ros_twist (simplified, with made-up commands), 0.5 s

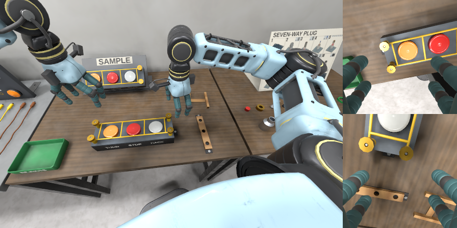R 401 -181 161, 0 0 -100, 100 -8 0, 75, tips 19 -45 131, 19 47 131, -19 47 131, -19 -47 131. L 487 101 236, 0 0 -100, -51 -86 0, 76, tips 19 45 131, 19 -47 131, -19 -47 131, -19 47 131. Base. Camera 121 -30 530, 54 -24 -80, -41 -91 0

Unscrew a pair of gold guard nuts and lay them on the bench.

right_twist: {linear: {x: 0.000, y: 0.028, z: -0.072}, angular: {x: -0.02, y: 0.01, z: -1.06}}
right_gripper: {position: 0.038}
right_thumb: {thumb_x: 0.000, thumb_y: 0.025, thumb_z: 0.000}
right_index: {index_x: 0.000, index_y: -0.034, index_z: 0.000}
right_middle: {middle_x: 0.000, middle_y: -0.034, middle_z: 0.000}
right_ring: {ring_x: 0.000, ring_y: 0.034, ring_z: 0.000}
left_twist: {linear: {x: 0.020, y: 0.073, z: -0.190}, angular: {x: -0.02, y: -0.01, z: -1.20}}
left_gripper: {position: 0.038}
left_thumb: {thumb_x: 0.000, thumb_y: -0.027, thumb_z: 0.000}
left_index: {index_x: 0.000, index_y: 0.033, index_z: 0.000}
left_middle: {middle_x: 0.000, middle_y: 0.033, middle_z: 0.000}
left_ring: {ring_x: 0.000, ring_y: -0.034, ring_z: 0.000}
cmd_vel: {linear: {x: 0.000, y: 0.000}, angular: {z: 0.000}}
